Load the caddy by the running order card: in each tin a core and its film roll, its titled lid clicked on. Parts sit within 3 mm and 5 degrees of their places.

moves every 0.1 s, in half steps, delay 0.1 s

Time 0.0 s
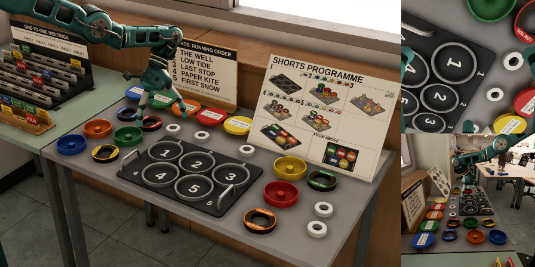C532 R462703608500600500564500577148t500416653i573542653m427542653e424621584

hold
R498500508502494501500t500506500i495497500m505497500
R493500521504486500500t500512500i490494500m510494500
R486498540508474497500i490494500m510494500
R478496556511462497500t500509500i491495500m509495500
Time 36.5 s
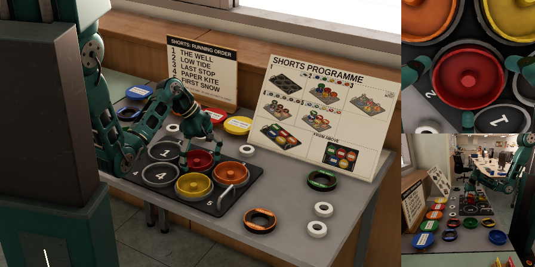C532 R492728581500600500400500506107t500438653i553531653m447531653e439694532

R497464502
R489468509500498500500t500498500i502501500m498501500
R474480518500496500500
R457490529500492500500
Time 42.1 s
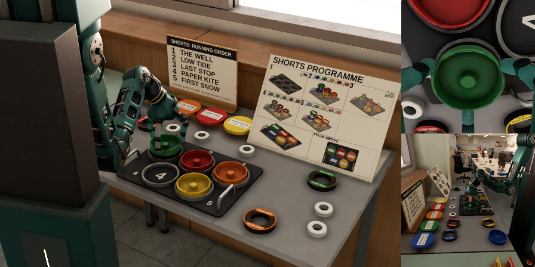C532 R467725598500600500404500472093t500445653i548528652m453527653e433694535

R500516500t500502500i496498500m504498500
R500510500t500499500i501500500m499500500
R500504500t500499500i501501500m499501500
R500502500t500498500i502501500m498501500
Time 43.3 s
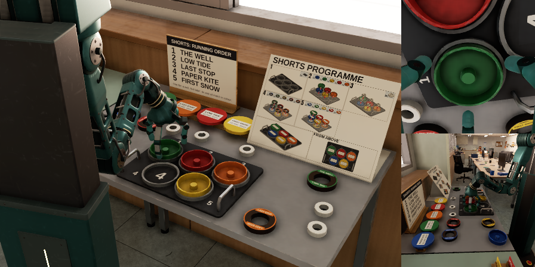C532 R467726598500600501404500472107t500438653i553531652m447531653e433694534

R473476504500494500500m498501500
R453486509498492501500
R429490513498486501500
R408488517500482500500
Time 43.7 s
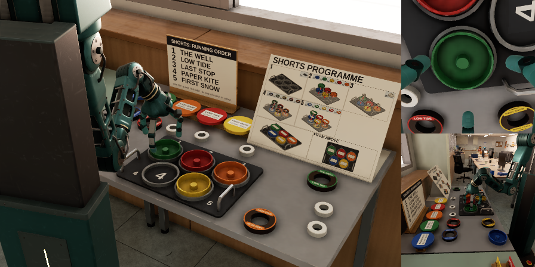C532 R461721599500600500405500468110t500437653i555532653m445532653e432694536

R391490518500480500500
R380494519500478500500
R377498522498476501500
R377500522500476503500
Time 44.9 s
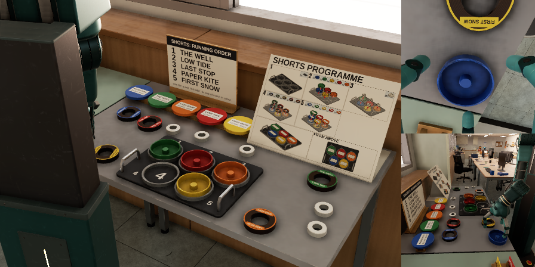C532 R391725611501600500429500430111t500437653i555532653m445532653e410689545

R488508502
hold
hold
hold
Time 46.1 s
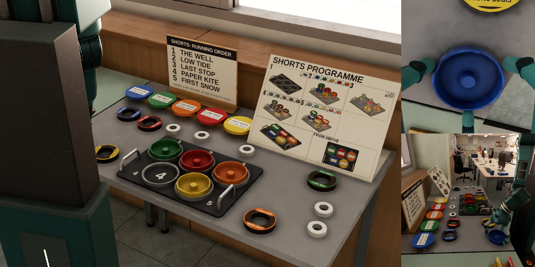C532 R387732613500600499431500428097t500445653i549529653m450529653e409689546

Rt500496500i495497500m504497500
R500502500t500501500i490494500m510494500
Rt500507500i485491499m516491499
hold
R500498500
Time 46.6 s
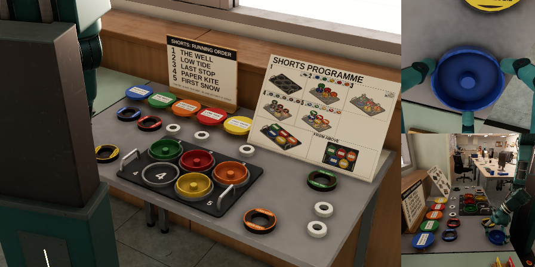C532 R387732613500600499431500428093t500445653i547527653m452528653e409689546

R500486500t500506499i485492498
R500470500
R503456498
R509448495
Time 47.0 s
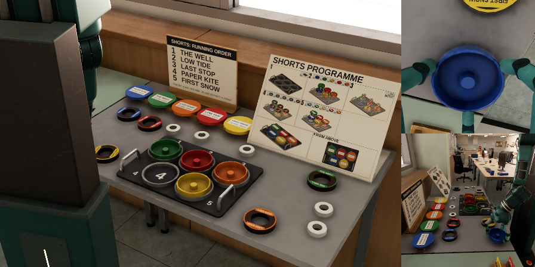C532 R387728613500600500431500428093t500446653i547527652m452528653e409688547

R523460487500502500500
R538478477500506500500
R559490465500508500500
R576490455500510500500
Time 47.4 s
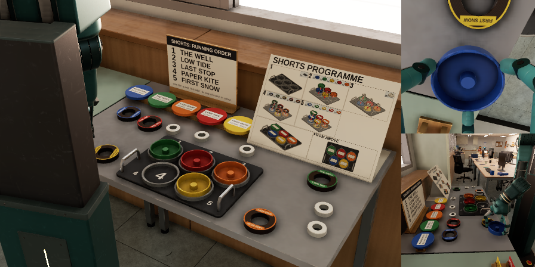C532 R394721610500600500429500430093t500446652i547527652m452528653e411689546

R592488445499514498500
R599488441499518498500
R602488439500522500500
R602488439499526498500
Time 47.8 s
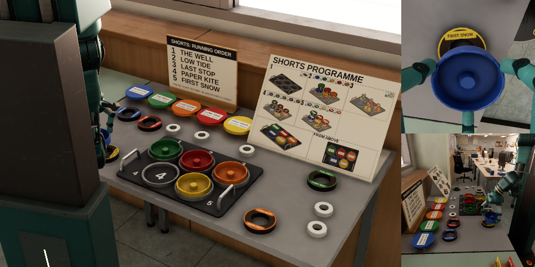C532 R414718598500600500421500439093t500446652i547527652m452528653e420694536

R602490439499528498500
R602496439499532498500
R604500438499536498500
R604502441499540498500
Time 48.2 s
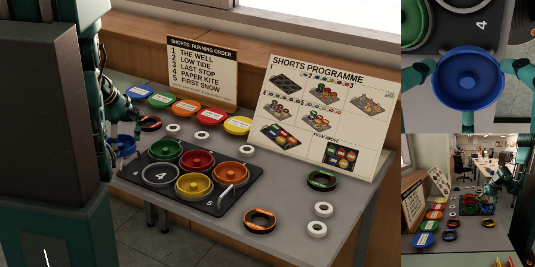C532 R436716584499600500409500458093t500446652i547527652m452528653e427696524

R599506444499540498500
R591512448499538498500
R576518455499534498500
R561522464498528497500
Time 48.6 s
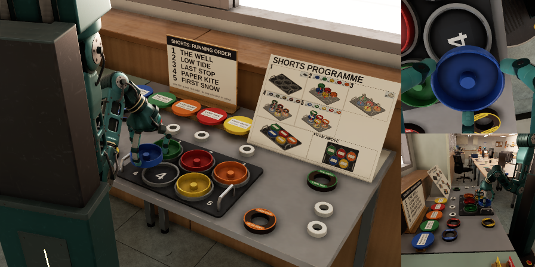C532 R456718572499600500401499485093t500446652i547527652m452528653e428696516

R543518476498518497500
R526512487500512497500i485493499m515492499
R513506494i485493499
R504502499i485493499
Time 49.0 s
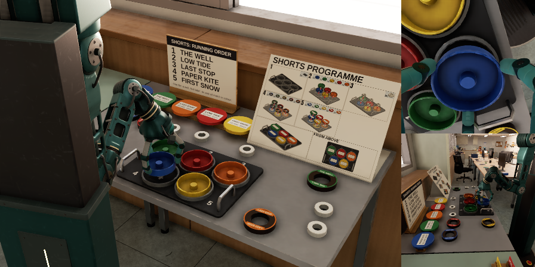C532 R464721567500600500400500498093t500446652i547527653m452528653e427696513

Ri485493498m515492498
Ri485493498m515492498
R500502500i485493498m515492498
R500518500i485493499m515493499
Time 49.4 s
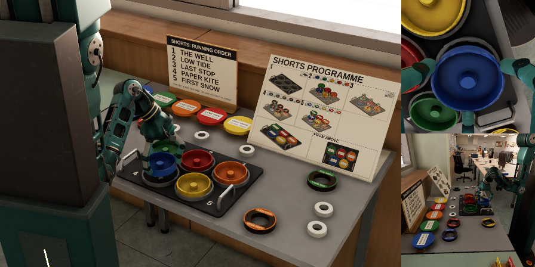C532 R465721567500600500400500498093t500446652i547527652m452528652e427696513

R498532501i485493499m515493499
R498532501i485493499m515493499
R500524500t500504500i488495499m512494499
R500516500t500501500i496498500m504498500
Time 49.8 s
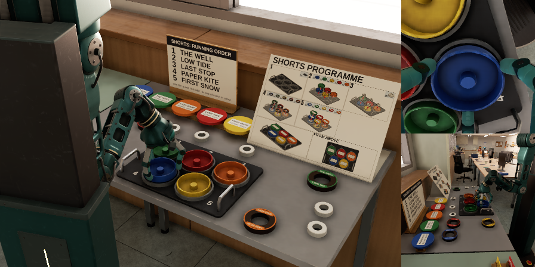C532 R464727567500600500400500498093t500446652i547527653m452528652e426696511

R500510500t500499500i501500500m499500500
Rt500499500i501501500m499501500
R500502500t500498500i501501500m499501500
Rt500497500i502501500m498501500
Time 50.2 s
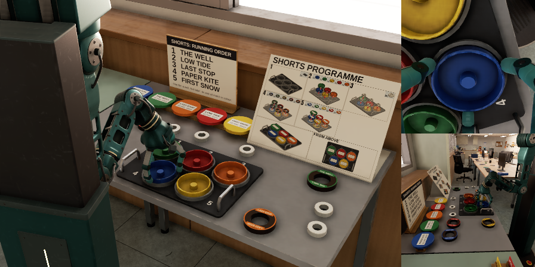C532 R464729567500600500400500498097t500444653i549528653m450529652e425696510

Rt500494500i505503500m495503500
hold
Rm498501500
R500496500
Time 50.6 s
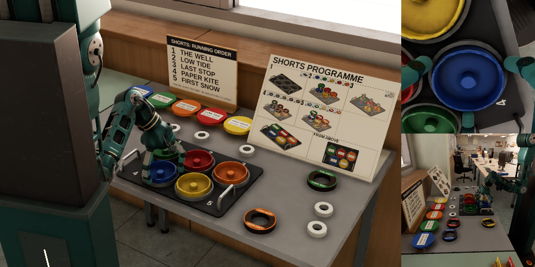C532 R464729567500600500400500498107t500439653i553531653m446531653e425696510

R500484500
R500472500
R504466499
R509466495t500505500i498499500m502499500
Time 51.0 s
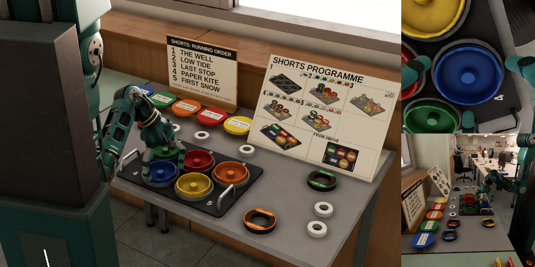C532 R464725567500600500400500498107t500438653i554531653m446531652e426696511

R524476486500502500500t500511500i493496500m507496500
R543488476498504501500t500513500i490494500m510494500
R564494465500506500500t500509500i490494500m510494500
R582494452500508500500i490494500m510494500
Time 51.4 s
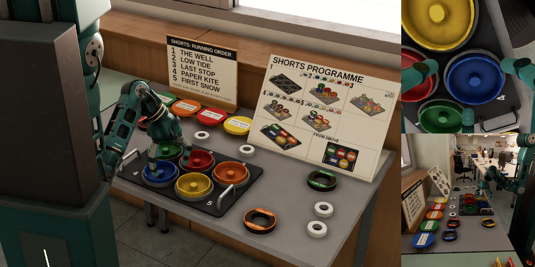C532 R471721564499600500400499500089t500449653i547527653m454527652e426696513

R598492443499508498500t500503500i490494500m510494500
R608492440499510498500t500508500i495497500m505497500
R611492437499510498500t500505500i496497500m504497500
R613494436499510498500t500505500i497498500m503498500
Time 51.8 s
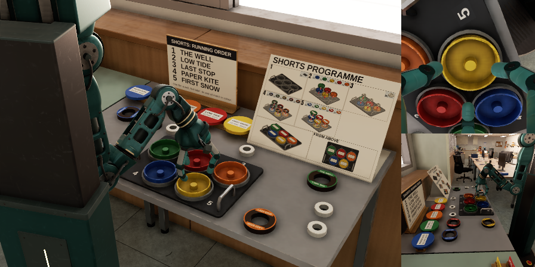C532 R493719551499600500400499507071t500456653i537522653m463521653e430696518

R613496436499510498500
R613496436500512497500t500506498i493496498m507496498
R611498434500512497500t500502500i498499500m502499500
R613500436499510498500t500506499i493496498m507496498
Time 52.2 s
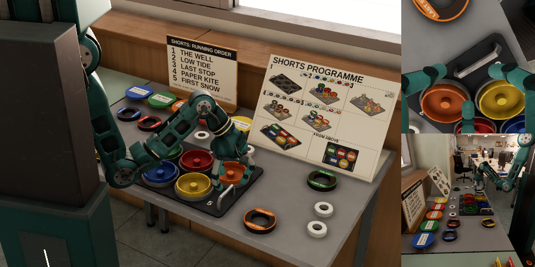C532 R517718537499600501401499515060t500461652i532519652m468519652e444695522

R613502436499510498500t500499501i502501501m498501501
R611504437499510498500
R611506437498510497500
R612508439498510497500t500499500
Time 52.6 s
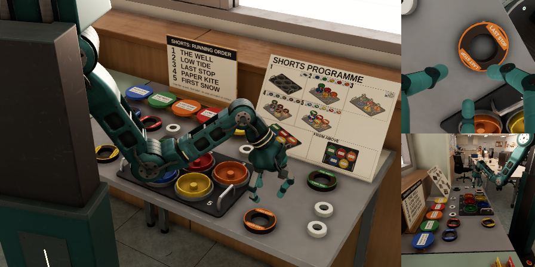C532 R541719523499600500403499523060t500461652i533519652m468519652e462689521

R606514441500510497500
R597522446500510497500
R580532456499508498500
R562534469499506498500
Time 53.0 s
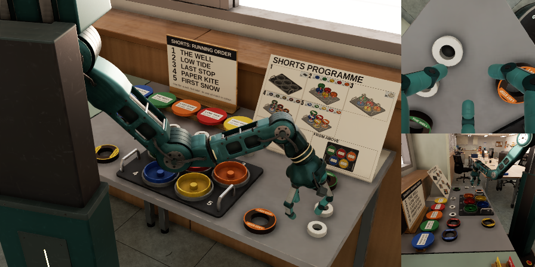C532 R563723510499600500405499530061t500460652i533519653m467519653e480679516

R541528480
R524518491
R510510497
hold
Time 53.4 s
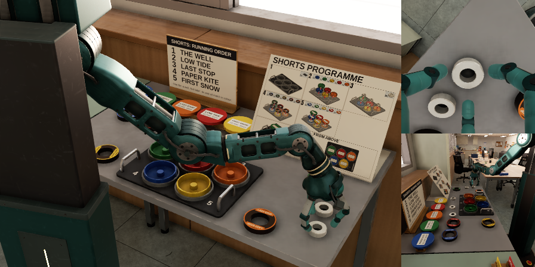C532 R571728506499600500405499532062t500460652i533519653m467519653e488671514

hold
hold
hold
R498516501502502499500
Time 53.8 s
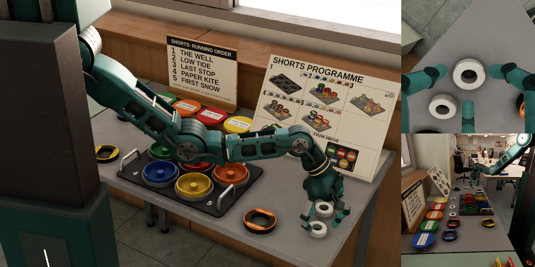C532 R571728506500600500405500532062t500460652i533519653m467519653e489671514

R497530500t500503500i497498500m503499500
R497528500t500508500i492496500m507496500
R500516500t500512500i489494500m510494500
R500506500499500498500t500512500i490494500m510494500
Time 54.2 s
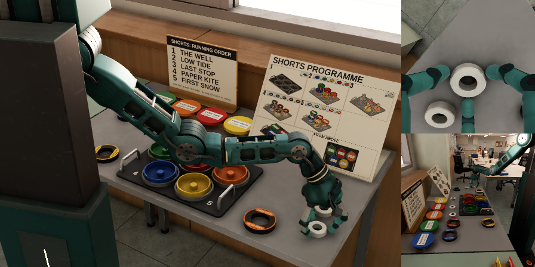C532 R571733506500600501405500533052t500465652i529517653m470517653e488671514

R500502500t500502499i497498499m503498499
Rt500505497i492495496m508495496
Rt500509495i486492493m513492493
Rt500510496
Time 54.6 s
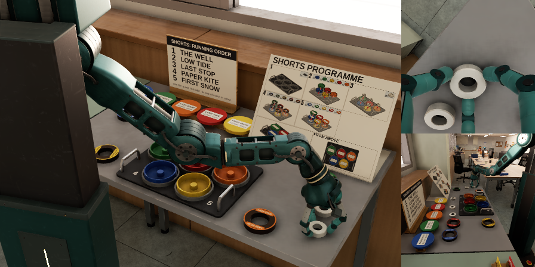C532 R571734506501600500405501532046t500469652i526515653m473515652e488672514

hold
R500496500
R498484501
R498470501
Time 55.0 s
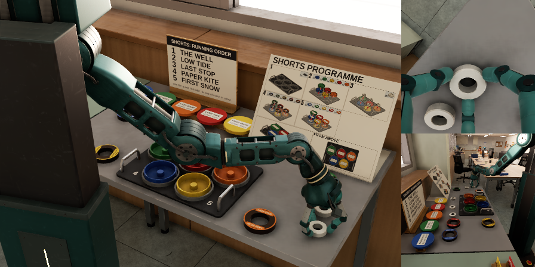C532 R571733506500600500405500533045t500469652i526515652m474515652e488672514

R497456502
R491448505
R477456513
R459470522501498502500
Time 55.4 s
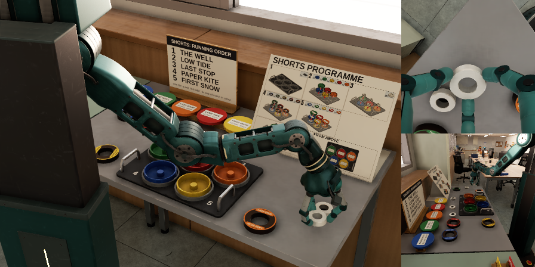C532 R569724507501600500405501533045t500469652i526515652m474515652e487673514

R438480534501496502500
R421488545498494501500
R406492552498494501500
R396492559501494502500
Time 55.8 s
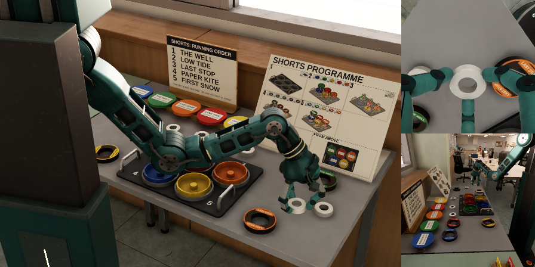C532 R555720515501600500404501529045t500469652i526515652m474515652e477681517

R392494560501494502500
R392496560500494503500
R392498560500492503500
R392500560500492503500
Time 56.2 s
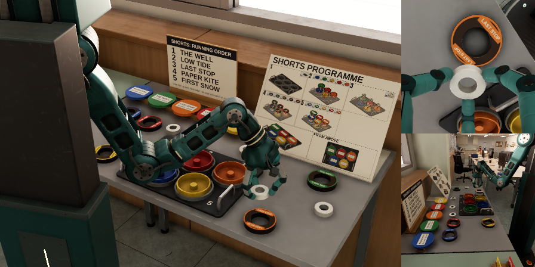C532 R532718528501600500403501525045t500469652i526515652m474515652e458690521

R393502562501494502500
R395502561501494502500
R395508558500494503500
R404512553500494503500
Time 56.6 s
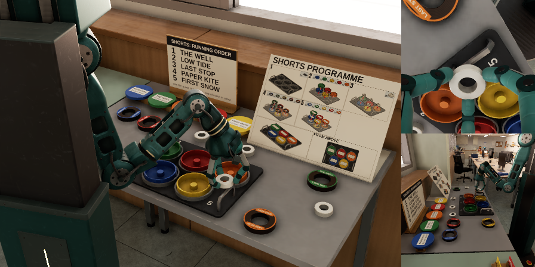C532 R509718541501600500402501520045t500469652i526515652m474515652e441695522

R419514546501494502500
R436514538501496502500
R456512528
R474508516
